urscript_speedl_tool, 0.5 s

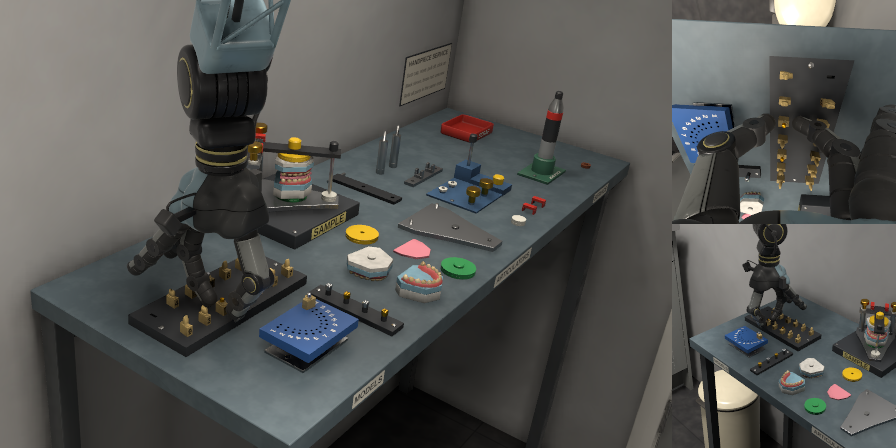R -93 551 866, 3 100 -1, -81 3 59, 22, tips 0 -24 176, 30 122 160, 0 22 178, -30 122 159. Camera 589, 4 45 89, 100 -9 0

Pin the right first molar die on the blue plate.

speedl(in_tool([-0.001, 0.000, -0.001, 0.00, 0.00, 0.00]), a=5)
rq_move(233)
set_thumb([0.000, 0.010, 0.000])
set_index([0.000, -0.002, 0.002])
set_middle([0.000, -0.010, -0.001])
set_ring([0.000, -0.001, 0.002])
